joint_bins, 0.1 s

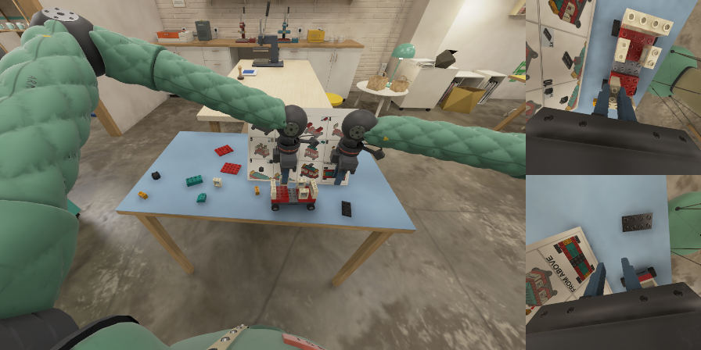R joints 88 55 -90 125 -93 89 -16, 626 -213 91, 0 0 -100, -100 8 0, 29. L joints 110 26 -112 121 99 -70 6, 595 -21 108, 0 0 -100, -99 -12 0, 14. Torso joints 557. Base. Head 6 43. Camera 145 6 541, 72 8 -69, 11 -99 0

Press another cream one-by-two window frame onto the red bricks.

128 128 128 128 128 128 128 68 128 128 128 128 128 128 128 1 128 128 128 128 128 128
